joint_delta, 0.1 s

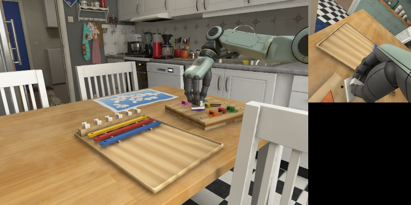R joints 35 10 91 38 -102 -88, 492 -142 104, 1 1 -100, 49 87 1, 11, tips 20 40 148, 30 70 150, 8 70 150, -13 51 68. Torso joints 745. Camera 376 633 321, 34 -90 -28, -94 -35 -2

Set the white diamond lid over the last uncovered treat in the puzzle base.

R559523471492482469489t501513496i499493497m500494497r500500500
